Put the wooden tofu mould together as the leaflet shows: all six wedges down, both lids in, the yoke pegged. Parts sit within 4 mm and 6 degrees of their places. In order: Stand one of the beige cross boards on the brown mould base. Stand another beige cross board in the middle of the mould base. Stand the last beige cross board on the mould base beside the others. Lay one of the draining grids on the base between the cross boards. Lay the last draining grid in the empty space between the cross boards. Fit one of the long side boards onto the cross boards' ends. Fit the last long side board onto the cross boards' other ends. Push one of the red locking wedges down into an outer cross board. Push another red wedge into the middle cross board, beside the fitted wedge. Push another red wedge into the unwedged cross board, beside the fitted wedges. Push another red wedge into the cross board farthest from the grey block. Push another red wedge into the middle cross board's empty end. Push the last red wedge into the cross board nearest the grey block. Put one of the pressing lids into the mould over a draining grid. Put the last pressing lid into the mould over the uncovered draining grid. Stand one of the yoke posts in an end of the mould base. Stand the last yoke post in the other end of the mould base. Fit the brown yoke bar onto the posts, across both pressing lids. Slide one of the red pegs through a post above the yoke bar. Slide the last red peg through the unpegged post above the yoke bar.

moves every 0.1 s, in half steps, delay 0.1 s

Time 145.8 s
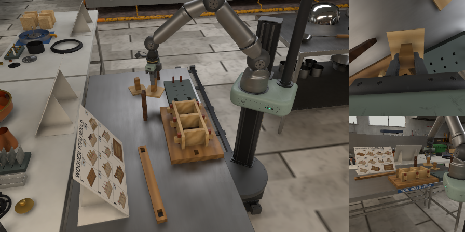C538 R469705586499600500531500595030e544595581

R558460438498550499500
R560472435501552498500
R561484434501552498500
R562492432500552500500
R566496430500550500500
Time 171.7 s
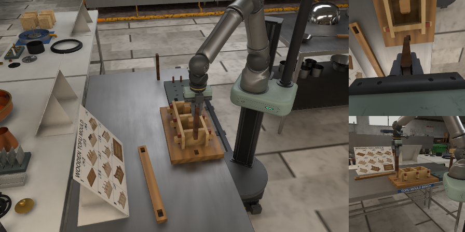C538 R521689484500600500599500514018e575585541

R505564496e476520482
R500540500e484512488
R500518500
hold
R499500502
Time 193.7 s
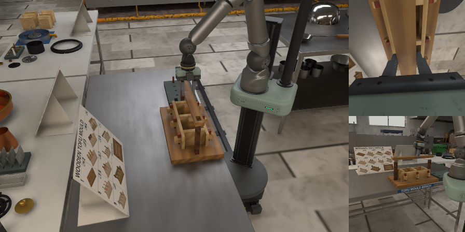C538 R514693532503599483599500517039e578577565

hold
hold
hold
hold
R500500500
R500502500
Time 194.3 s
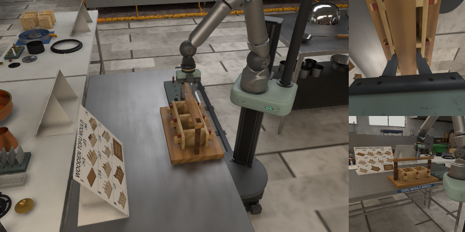C538 R514695532503599483599500516039e577577564

R500506500
R500508500
R500508500
R500508500
R502508501
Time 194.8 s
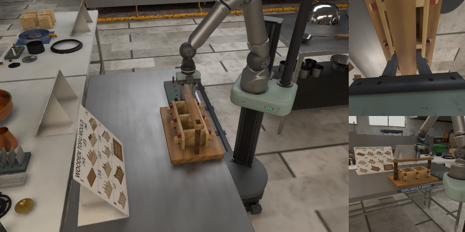C538 R514697532503599483599500516039e576578564

R500508500
R500506500
R500504500
hold
hold
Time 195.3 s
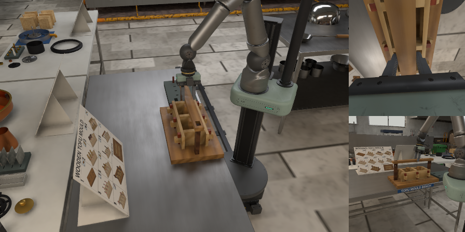C538 R514699532503599483599500516039e575578563

hold
R500516500
R500534500
R500546500
R500546500
R500538500e468512498
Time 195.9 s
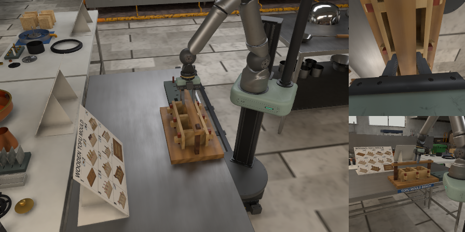C538 R514705532503599483599500516039e570580561

R500526500
hold
R501502498
R500502500
hold
R500498500
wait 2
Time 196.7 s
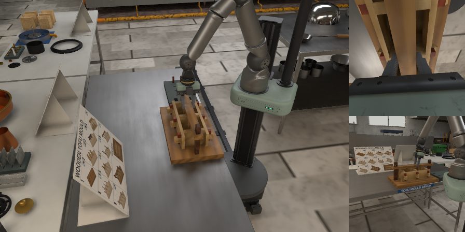C538 R514711532503599483599500516039e566582561

hold
R500500500500500500517
hold
hold
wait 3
R500480500
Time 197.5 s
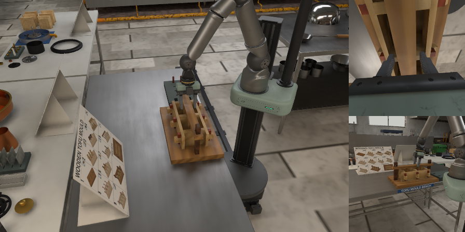C538 R514711532503599483599500516056e566582561

R500458500
R500438507503502500500
R497430518507506500481
R491432544512510501500
R485442572516514502500
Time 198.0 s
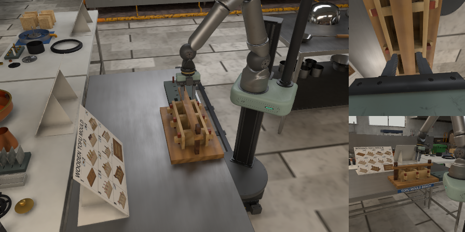C538 R513695537501599488599500512037e577577565

R480464595520516500500
R478484604523518500500
R477496609526520499500
R479504610527522501500
R480512608528522499500
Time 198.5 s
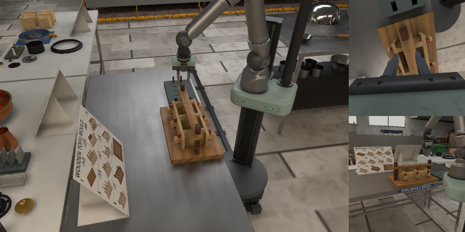C538 R508690562500600506600500496037e579576568

R481518607528522496500
R481520607529522495500
R482522605530524493500
R482524602530524493500e436530488
R482526602529524492500
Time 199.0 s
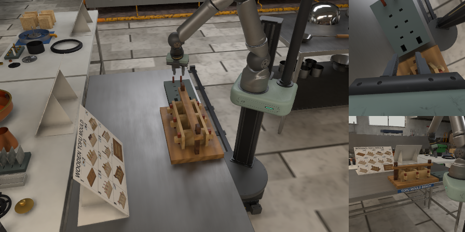C538 R503695591509594532597500474037e568580565

R485528602527522491500
R483528601527522491500
R483532601526522489500
R486536600524520488500
R485544595521518489500
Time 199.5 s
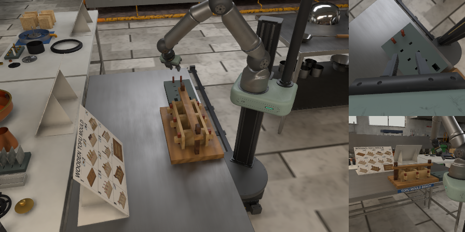C538 R498703619526582550589500454037e548593562

R486550590519516489500
R487556576515512491500
R492556557512510494500e445566523
R496546532508506496500
R497534513504502498500
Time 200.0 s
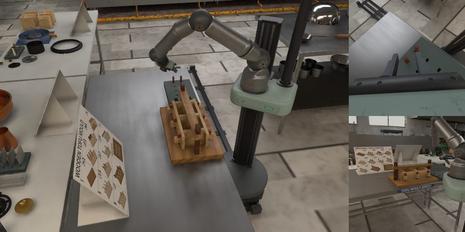C538 R495717639540572557582500442037e528613566

R499518502
R500506500500500500500
hold
hold
R500514500
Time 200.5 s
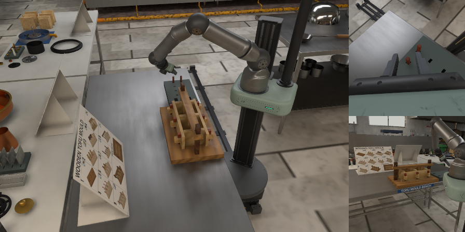C538 R495720640541571557581500442037e525617567

R500530500
R498542499
R498546499
R500538500
R500526500
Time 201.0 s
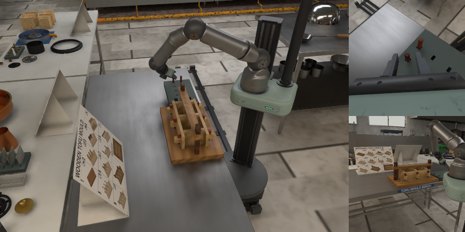C538 R495729640541571558581500442037e521623567

R500512500
hold
hold
R500500500500500500463
hold
hold
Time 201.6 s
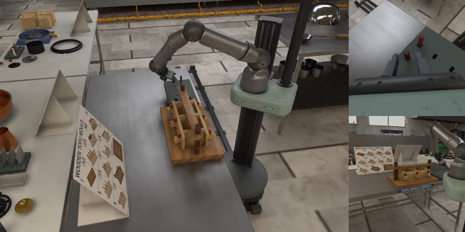C538 R495732640541571557581500442012e520625567

hold
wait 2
R500478500
R500456500
R501450498499498502500
R498452496498496503500
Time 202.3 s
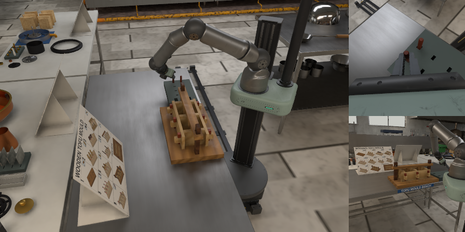C538 R495727640541571557581500442010e522622567

R495452484492486504500
R492452468484472508500e552426502
R488454453476460512500e570410508
R485458443470454512500e579410515
R485464438467448510500e581418529
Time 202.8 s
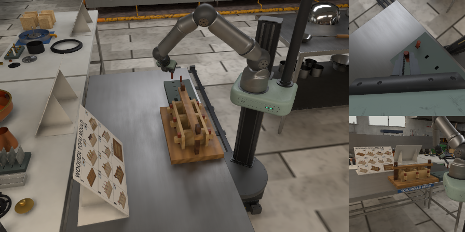C538 R493714634525580555591500459010e534605566

R488468437467446507500
R489470439464446505500
R489474439462444501500
R491476440461444495500
R494476440462444491500
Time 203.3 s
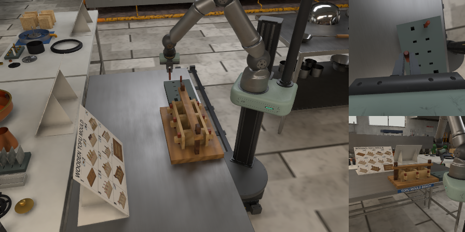C538 R490705615496596528599500516010e556586580

R495476438463444486500
R499476439463442482500
R498476440466442479500
R501478440467444474500
R502478441469444471500
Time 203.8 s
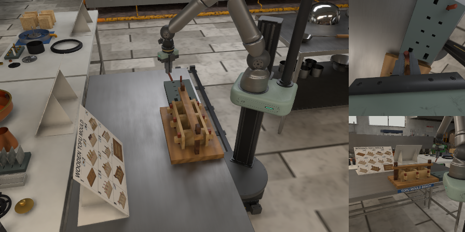C538 R489698600503600498580499561010e559585589

R504478442473444469500e460530522
R504478442479444469500
R504478442483444467500
R504480440487444465500
R504482440491446463500
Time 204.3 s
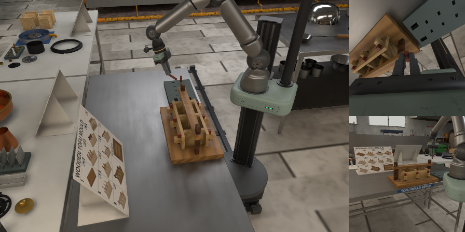C538 R490692584536592486537500593010e547593592

R503492437494448465500
R502504438497452468500
R500524454501462473500
R499540472503472480500
R501548488501484488500
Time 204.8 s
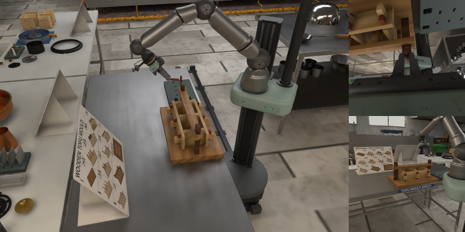C538 R491691568565576506491500600010e532607583

R501552496e479530501
R500546500
R500536503
R500518500
R500506500
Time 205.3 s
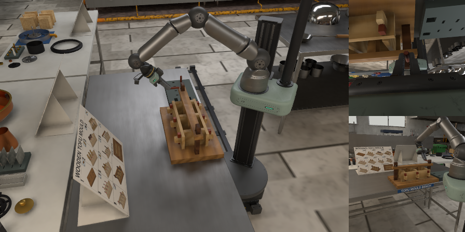C538 R491704567569572511484500599010e525615582

hold
R500500500500498500500
hold
hold
R502502501
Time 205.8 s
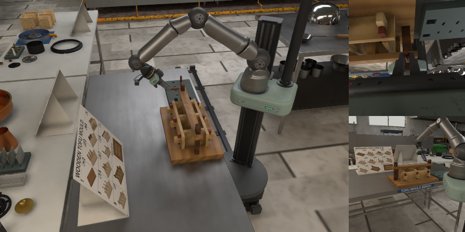C538 R491704567568572511483500599010e525616582

R504506501
R507504500
R509502502
R510500503
R512500501
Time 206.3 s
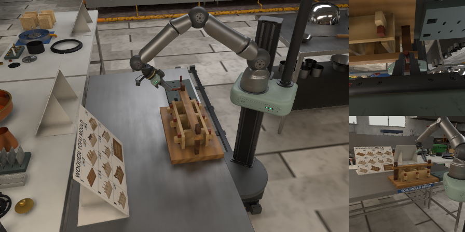C538 R492705567568572511483500599010e526615582

R512500501
R512500501
R510500503
R509500502
R510500503
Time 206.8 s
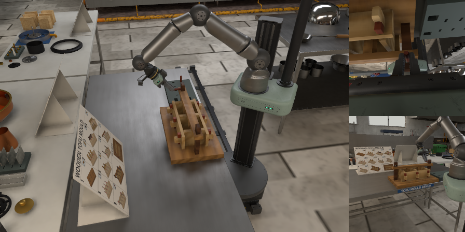C538 R496705568568572511484500599010e527613582

R512500501
R512500501
R512500501
R509500502
R509500502
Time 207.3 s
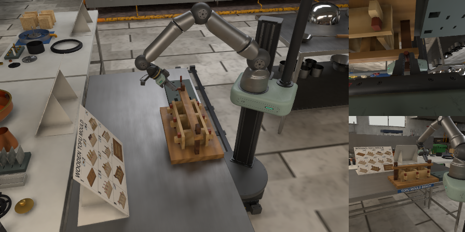C538 R499705568568572511484500599010e529610583

R512500501
R512500501
R510500503
R510500503
R512500501
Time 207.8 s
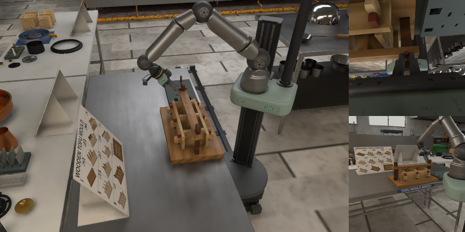C538 R501705569568572511484500599010e530609583

R510500500
R509500502
R510500503
R512500501
R512500501
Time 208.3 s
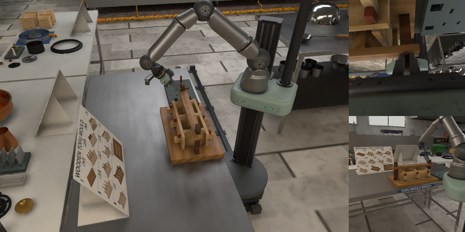C538 R504705569568572511484500599010e532607584

R510500503
R509500502
R507502500501500498500
R503504500501500496500
R500506500
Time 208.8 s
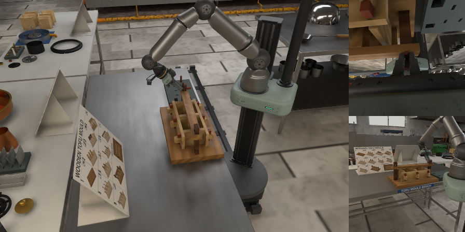C538 R507705569569571512484500599010e532606584

hold
R497506500
R491506498
R488506499
R491504498
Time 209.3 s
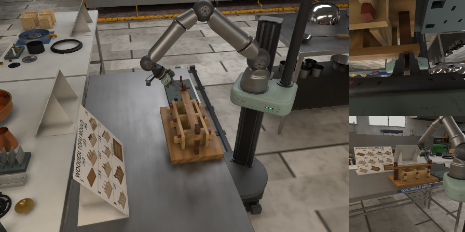C538 R505706569570570512484500599010e531608583

R496502499
hold
R498500499
hold
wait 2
R500500500500500500518
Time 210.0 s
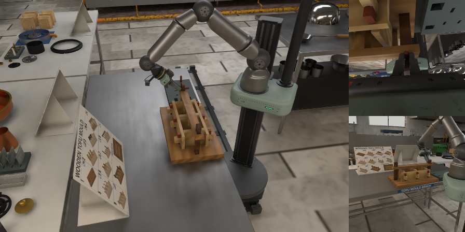C538 R504706569570571512484500599010e531608583

hold
hold
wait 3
R484484498
R471470498e495506504
R467466513501498498500
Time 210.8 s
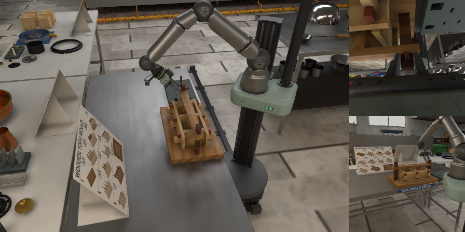C538 R503704569570571512484500599028e531608583

R475472536501498496510
R488482569500496493500
R500494601501492488500
R511502617503490487500
R515508618504488485500
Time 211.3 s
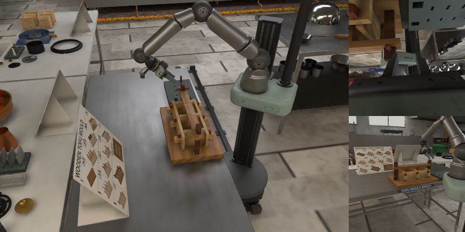C538 R498698583573567515480500598038e530610588

R521512617505488484500e496518542
R522514615505486484500e494522544
R522518615505486484500e494524538
R522524613508486483500e490528535
R520534611507488485500
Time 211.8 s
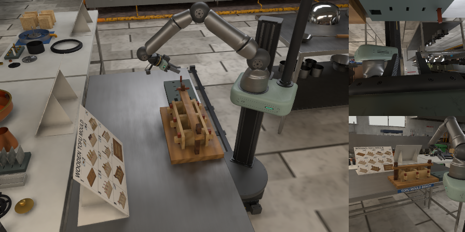C538 R503702615580555526469501595038e529615599

R520544606505488486500
R517554586506490489500
R512560563505492494500
R506552535504494495500
R502538514
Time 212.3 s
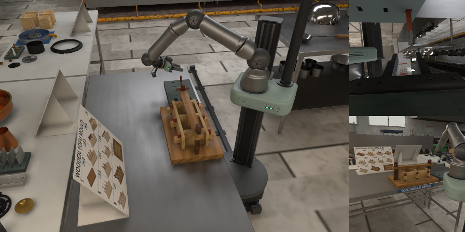C538 R508714641583544536460500592038e524626608

R499520502
R500506500
hold
hold
R502516501
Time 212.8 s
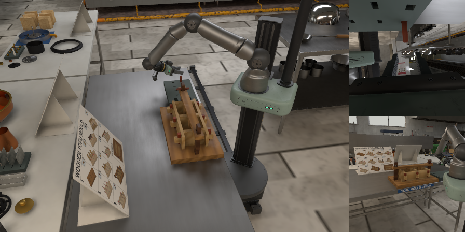C538 R508719643582543537459500591038e523630608

R504532501e494522508
R502544501e491532511
R500546500
R500538500
R500524500
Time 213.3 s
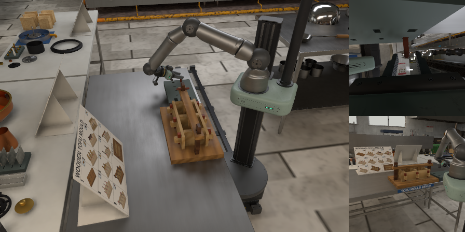C538 R509729643583543537459500591038e521637610

R500512500
R500504500
hold
R500500500500500500462
hold
hold
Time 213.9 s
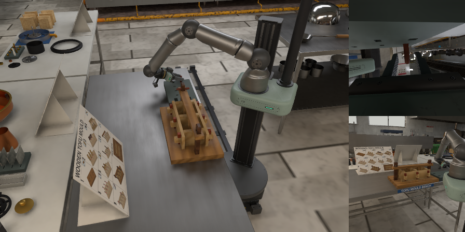C538 R509731643582543537459500591030e520639610

hold
hold
hold
R500478500
R500452500
R501426498498500503500
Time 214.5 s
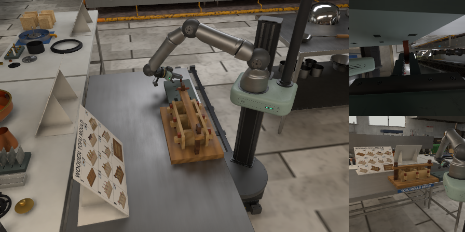C538 R509728643582543537459500591010e520638609

R500410493496500505500e534424498
R503400480494502511500
R508398466493504515500
R511408446493504520500
R515420431491506521500
